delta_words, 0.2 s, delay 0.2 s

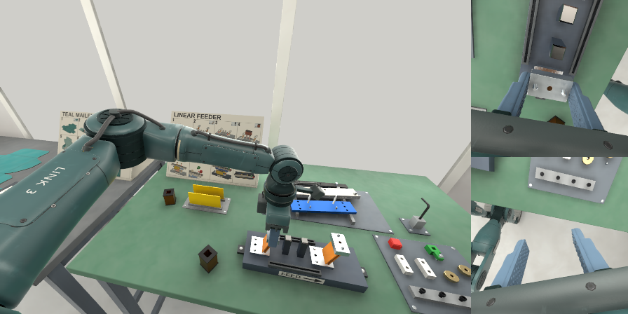R 462 282 121, -2 100 0, 97 2 24, 58. L 96 405 297, 0 100 0, -18 0 -98, 50. Base. Head 11 31. Camera 512, 0 52 86, 100 0 0

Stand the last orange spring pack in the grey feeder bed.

R right 2 down 5 away 7 cw 3 close 35 L up 1 tipaway 0 open 15 B500500500
